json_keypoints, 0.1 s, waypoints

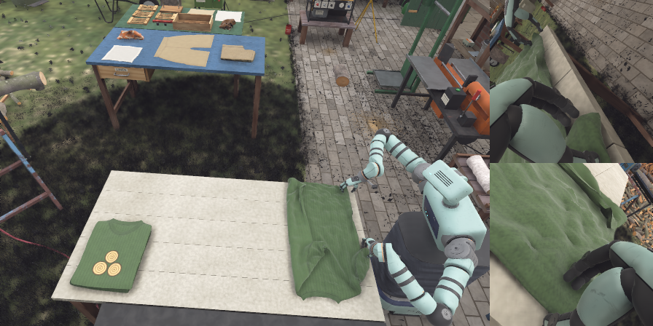R 526 -200 23, 0 0 -100, 100 1 0, 40, tips 13 13 104, 18 65 105, 4 65 105. L 498 169 26, 1 0 -100, -10 100 0, 41, tips 13 -12 104, 18 -66 105, 3 -66 105. Base. Camera 1108 909 1372, 1 -69 -73, -100 -6 4
{"right": {"points": [526.3, -199.7, 143.1, 496.4, -200.2, 23.1, 556.1, -199.6, 23.1], "thumb": [12.7, 13.0, 104.3], "index": [17.6, 65.3, 105.5], "middle": [3.5, 65.4, 105.5]}, "left": {"points": [497.7, 169.8, 146.3, 495.5, 199.9, 26.2, 501.4, 138.7, 26.4], "thumb": [12.6, -12.1, 104.3], "index": [18.0, -65.9, 105.1], "middle": [3.4, -66.4, 105.2]}, "base": [0.0, 0.0, 0.000]}

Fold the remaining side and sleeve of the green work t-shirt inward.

{"right": {"points": [525.3, -199.1, 138.8, 496.6, -200.4, 18.5, 556.1, -199.9, 19.0], "thumb": [12.2, 13.3, 104.3], "index": [17.5, 64.6, 105.5], "middle": [3.6, 64.7, 105.4]}, "left": {"points": [499.1, 169.6, 141.5, 495.9, 200.5, 21.6, 502.3, 139.0, 21.5], "thumb": [12.7, -12.2, 104.3], "index": [17.9, -65.7, 105.1], "middle": [3.5, -66.5, 105.2]}, "base": [-0.1, 0.0, 0.000]}
